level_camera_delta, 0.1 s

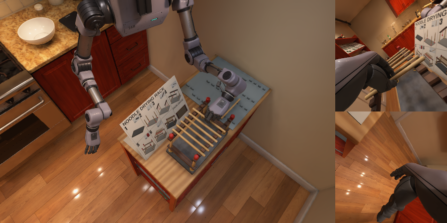R -445 1158 480, -60 79 13, 36 41 -84, 96, tips 15 -12 123, 26 105 124, 5 106 125, -16 106 122, -40 102 103. L 217 970 528, -23 94 -26, 65 34 68, 6, tips 15 -36 124, 21 -58 125, 5 -58 125, -12 -43 56, -28 -40 50. Base. Camera 1204, 0 86 51, 100 0 0

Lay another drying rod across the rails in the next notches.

L500510500500500500494t502480492i499511496m500510495r500500500l500501500 B500500500
